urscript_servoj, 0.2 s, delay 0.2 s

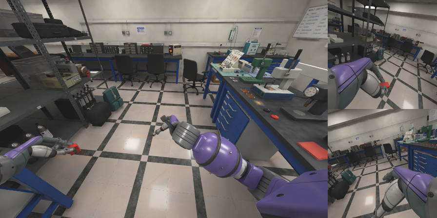R joints 35 37 -31 128 2 -78 109, 511 -152 163, 55 49 -68, 67 -75 0, 96, tips 15 -12 123, 21 106 124, 4 106 125, -13 107 122. L joints 28 69 -16 130 46 -48 90, 469 202 220, 28 -68 -68, -93 -38 -1, 4, tips 15 -33 124, 16 -59 125, 7 -45 62, -10 -43 56. Torso joints 494. Base. Head -20 35. Camera 132 -29 553, 77 -28 -58, -34 -94 0
servoj([0.6092, 0.6449, -0.5335, 2.2286, 0.0363, -1.3684, 1.8993]) # right
rq_move(0) # right
set_thumb([0.015, -0.012, 0.123]) # right
set_index([0.021, 0.106, 0.124]) # right
set_middle([0.004, 0.106, 0.125]) # right
set_ring([-0.013, 0.107, 0.122]) # right
servoj([0.4909, 1.1984, -0.2830, 2.2756, 0.7988, -0.8320, 1.5755]) # left
rq_move(245) # left
set_thumb([0.015, -0.033, 0.124]) # left
set_index([0.016, -0.059, 0.125]) # left
set_middle([0.007, -0.045, 0.062]) # left
set_ring([-0.010, -0.043, 0.056]) # left
set_torso([0.494])
set_base([0.000, 0.000, 0.0000])
set_head([-0.3511, 0.6195])

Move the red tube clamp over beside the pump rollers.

servoj([0.6118, 0.6437, -0.5337, 2.2210, 0.0387, -1.3645, 1.8980]) # right
servoj([0.5012, 1.1907, -0.2907, 2.2693, 0.8005, -0.8363, 1.5692]) # left
rq_move(255) # left
set_thumb([0.016, -0.045, 0.120]) # left
set_index([0.018, -0.047, 0.121]) # left
set_base([0.130, -0.015, -0.0736])
